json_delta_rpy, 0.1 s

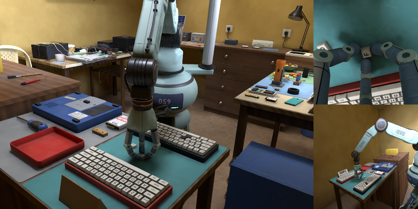R 549 -122 838, 0 0 -100, 100 2 0, 23, tips 0 -20 147, 17 10 147, -17 10 147. Base. Camera 1238 -121 1257, -93 5 -35, 5 100 3

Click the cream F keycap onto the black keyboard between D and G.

{"arm": {"position": {"x": 0.1, "y": 0.0, "z": -0.5}, "grip": 0.11, "thumb": {"thumb_x": 0.0, "thumb_y": 6.1, "thumb_z": 0.0}, "index": {"index_x": -4.2, "index_y": -2.4, "index_z": -0.3}, "middle": {"middle_x": 4.9, "middle_y": -3.6, "middle_z": -0.1}}}
